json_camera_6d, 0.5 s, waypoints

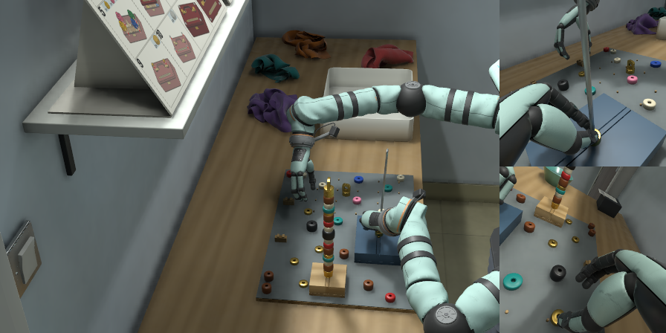R 149 65 1916, 27 88 40, -51 48 -71, 43, tips 13 11 105, 20 67 105, 6 67 105. L 311 150 1800, 29 40 87, 90 19 -39, 0, tips 13 -32 104, 14 -44 106, 5 -36 58. Base. Camera 1176, -5 -84 -54
{"right": {"position": [0.149, 0.065, 1.916], "rotation": [0.817, 0.008, -0.577, -0.510, 0.479, -0.715], "gripper": 0.043, "thumb": [0.013, 0.011, 0.105], "index": [0.020, 0.067, 0.105], "middle": [0.006, 0.067, 0.105]}, "left": {"position": [0.311, 0.150, 1.800], "rotation": [0.326, -0.896, 0.303, 0.899, 0.194, -0.392], "gripper": 0.000, "thumb": [0.013, -0.032, 0.104], "index": [0.014, -0.044, 0.106], "middle": [0.005, -0.036, 0.058]}, "base": [0.000, 0.000, 0.000]}

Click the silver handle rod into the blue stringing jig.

{"right": {"position": [0.150, 0.065, 1.916], "rotation": [0.816, 0.008, -0.577, -0.510, 0.479, -0.715], "gripper": 0.043, "thumb": [0.013, 0.011, 0.105], "index": [0.020, 0.067, 0.105], "middle": [0.006, 0.067, 0.105]}, "left": {"position": [0.312, 0.159, 1.806], "rotation": [0.325, -0.896, 0.301, 0.899, 0.194, -0.393], "gripper": 0.000, "thumb": [0.013, -0.037, 0.103], "index": [0.015, -0.037, 0.103], "middle": [0.005, -0.037, 0.055]}, "base": [0.000, 0.000, 0.000]}
